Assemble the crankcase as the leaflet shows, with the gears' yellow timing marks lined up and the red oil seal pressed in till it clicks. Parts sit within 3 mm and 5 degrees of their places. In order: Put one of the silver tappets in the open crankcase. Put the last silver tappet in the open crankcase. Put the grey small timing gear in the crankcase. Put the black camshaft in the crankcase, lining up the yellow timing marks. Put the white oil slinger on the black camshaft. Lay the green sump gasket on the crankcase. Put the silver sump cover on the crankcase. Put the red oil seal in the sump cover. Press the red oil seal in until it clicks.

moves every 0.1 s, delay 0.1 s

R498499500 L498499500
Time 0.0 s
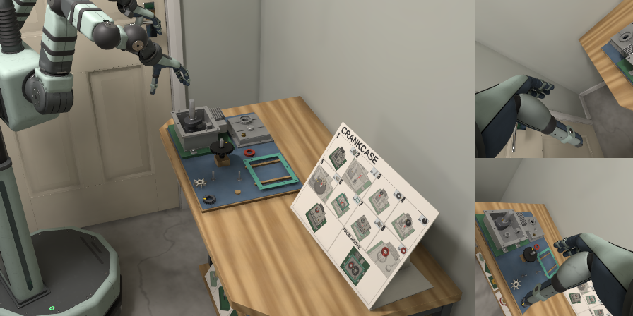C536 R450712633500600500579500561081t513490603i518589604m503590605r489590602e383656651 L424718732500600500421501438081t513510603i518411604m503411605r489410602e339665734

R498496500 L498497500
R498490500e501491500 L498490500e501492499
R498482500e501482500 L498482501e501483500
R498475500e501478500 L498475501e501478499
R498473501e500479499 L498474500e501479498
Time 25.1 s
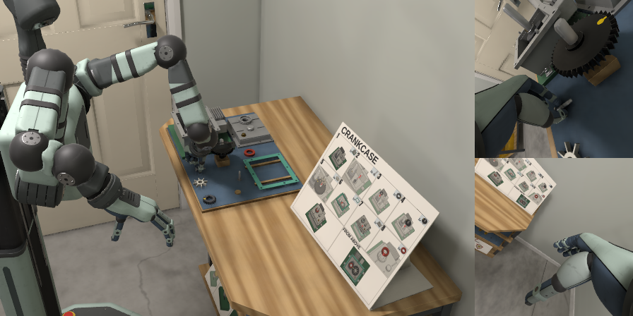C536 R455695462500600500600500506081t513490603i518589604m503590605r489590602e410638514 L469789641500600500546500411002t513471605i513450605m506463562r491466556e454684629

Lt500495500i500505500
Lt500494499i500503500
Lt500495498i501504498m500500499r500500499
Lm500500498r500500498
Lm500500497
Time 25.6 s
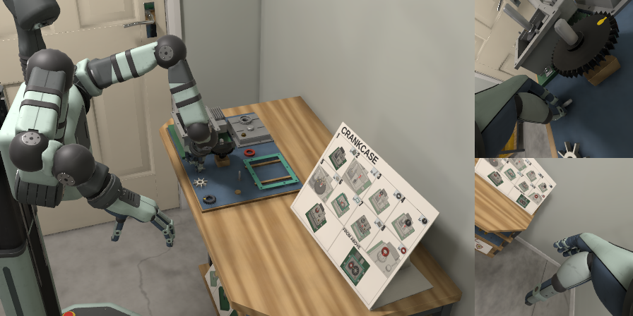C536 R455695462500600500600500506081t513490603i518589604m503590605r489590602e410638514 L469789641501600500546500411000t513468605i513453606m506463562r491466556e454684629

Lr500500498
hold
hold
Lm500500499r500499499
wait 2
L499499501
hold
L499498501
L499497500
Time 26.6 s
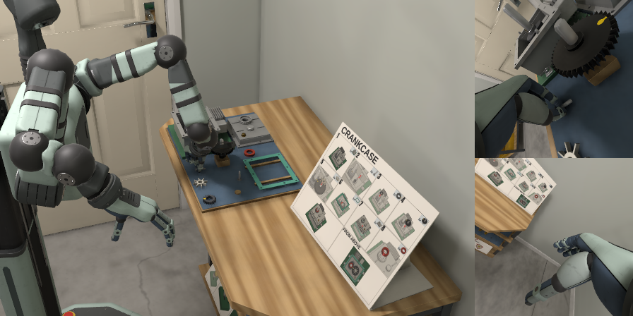C536 R455695462500600500600500506081t513490603i518589604m503590605r489590602e410638514 L469789642500600500546500411000t512468604i514453605m506463559r491465552e454684629

L498496500
L499496501
L499496501
hold
hold
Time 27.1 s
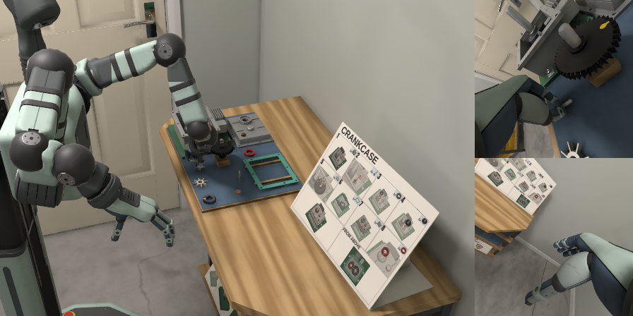C536 R455695462500600500600500506081t513490603i518589604m503590605r489590602e410638514 L469788641500600500546500411000t512468604i514453605m506463559r491465552e453682629

hold
L499490501
L499478502500501499500
L498465507501501498500
L497458514501501497500
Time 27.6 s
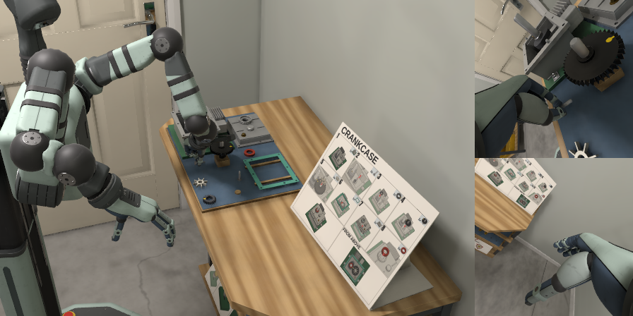C536 R456695462500600500600500506081t513490603i518589604m503590605r489590602e410638514 L469781642501600500545500411000t512468604i514453605m506463559r491465552e451678629

L496461528501502497500
L496471543502502496500
L495484552502502496500
L495495555502503496500
L495503554502503496500t501497499
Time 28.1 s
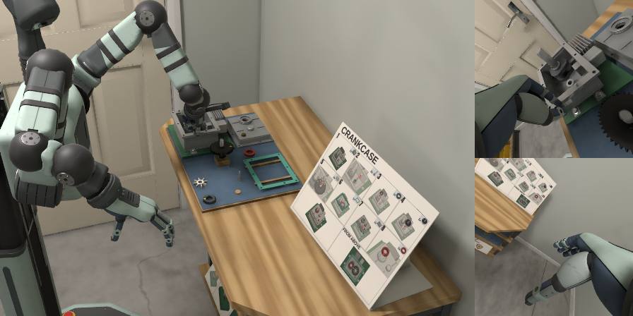C536 R455695462500600500600500506081t513490603i518589604m503590605r489590602e410638514 L468766662508600503542500409000t512468604i514453605m506463559r491465552e441664640

L495509549502502496500
L496517533
L498523516501501498500
L499522505
L499516501
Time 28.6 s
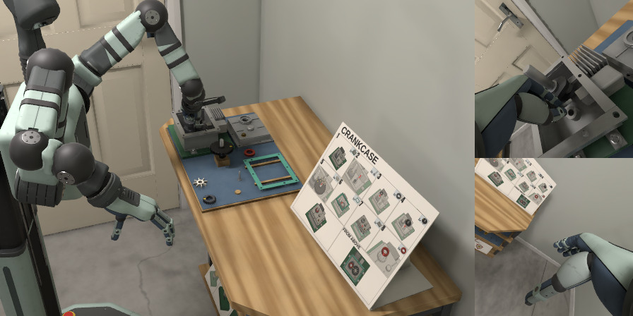C536 R455694462500600500600500506081t513490603i518589604m503590605r489590602e410638514 L466774680513599505539500408000t513469604i514453605m506463559r491465552e440668652

L499508499
hold
hold
hold
L503502501
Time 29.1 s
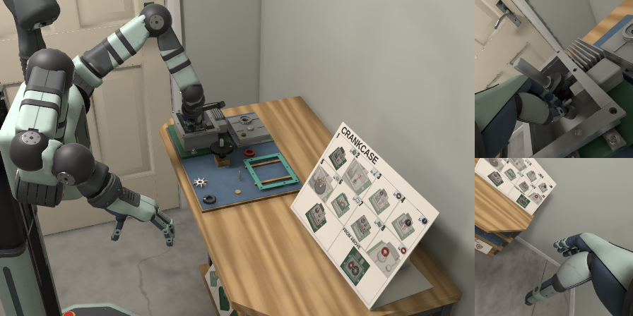C536 R455695462500600500600500506081t513490603i518589604m503590605r489590602e410638514 L466778680513599506539500408000t513469604i514453605m506463559r491465552e443671652

L506505502
L504504502
hold
hold
hold
